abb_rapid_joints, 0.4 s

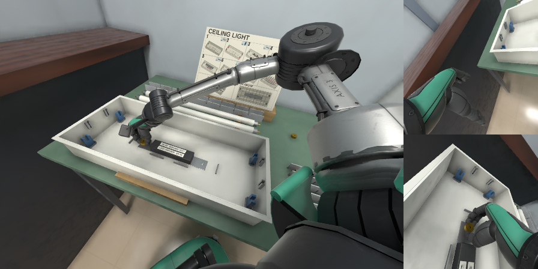R joints 120 38 -125 110 63 -39 60, 533 -65 23, -2 0 -100, 89 46 -1, 17, tips 13 32 123, 25 64 125, 6 64 124, -10 41 57, -21 41 52. L joints 29 45 3 132 46 -104 27, 461 285 141, 0 0 -100, -100 0 0, 96, tips 15 12 123, 21 -106 124, 4 -106 125, -13 -107 122, -28 -104 102. Torso joints 199. Base. Head -32 37. Camera 152 -46 427, 56 -42 -72, -52 -85 9
T_ROB_R: MoveAbsJ [119.7,38.4,-124.5,109.8,63.5,-39.4,59.8], vmax, fine, tool0;
T_ROB_R: g_MoveTo 16.6;
T_ROB_R: Set_thumb [13.3,32.4,123.4];
T_ROB_R: Set_index [24.5,64.2,125.0];
T_ROB_R: Set_middle [5.5,63.7,124.1];
T_ROB_R: Set_ring [-9.6,40.9,57.2];
T_ROB_R: Set_little [-21.5,40.8,52.1];
T_ROB_L: MoveAbsJ [29.5,45.2,3.2,132.0,45.5,-104.5,27.4], vmax, fine, tool0;
T_ROB_L: g_MoveTo 96.0;
T_ROB_L: Set_thumb [15.0,12.0,123.1];
T_ROB_L: Set_index [21.1,-105.7,124.2];
T_ROB_L: Set_middle [4.0,-106.2,125.3];
T_ROB_L: Set_ring [-12.6,-106.9,121.5];
T_ROB_L: Set_little [-28.1,-104.4,102.2];
Set_torso [198.7];
Set_base [0.0,0.0,0.0];
Set_head [-31.7,37.1];

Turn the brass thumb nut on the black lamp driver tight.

T_ROB_R: MoveAbsJ [116.0,24.4,-118.6,105.3,61.6,-75.3,111.1], vmax, fine, tool0;
T_ROB_R: g_MoveTo 1.7;
T_ROB_R: Set_thumb [18.4,51.4,117.4];
T_ROB_R: Set_index [22.4,54.4,122.0];
T_ROB_R: Set_middle [5.4,57.8,121.7];
T_ROB_R: Set_ring [-10.5,42.7,56.0];
T_ROB_R: Set_little [-21.2,40.8,52.0];
T_ROB_L: MoveAbsJ [29.7,45.2,3.1,131.8,45.5,-104.5,27.4], vmax, fine, tool0;
Set_head [-31.6,37.1];
